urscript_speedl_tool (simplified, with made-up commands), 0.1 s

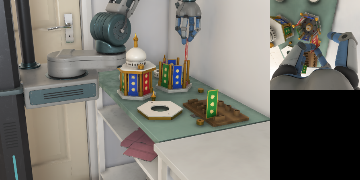R 232 306 1593, 0 100 -1, 93 0 -36, 0, tips 0 -10 157, 64 0 158, 0 8 157, -64 0 157. Base. Camera 1304, 0 33 95, 100 1 0

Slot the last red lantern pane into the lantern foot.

speedl(in_tool([-0.001, 0.003, 0.164, 0.00, 0.00, 0.00]), a=5)
rq_move(255)
set_thumb([0.000, 0.000, 0.000])
set_index([0.000, 0.000, 0.000])
set_middle([0.000, 0.000, 0.000])
set_ring([0.000, 0.000, 0.000])
set_base([0.000, 0.000, 0.00])
